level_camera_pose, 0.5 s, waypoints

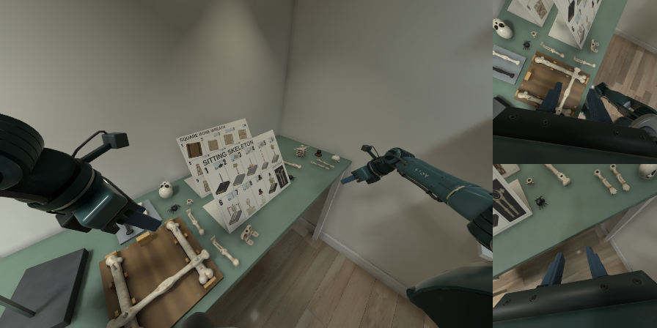R 447 454 567, -27 82 50, 88 0 47, 41. L -199 264 213, 24 90 36, 82 1 -57, 48. Base. Camera 570, 0 55 84, 100 0 0
R612613392473582550588500547041 L450566303524590536582501443048 B500500500

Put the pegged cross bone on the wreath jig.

R612614392 B537420599
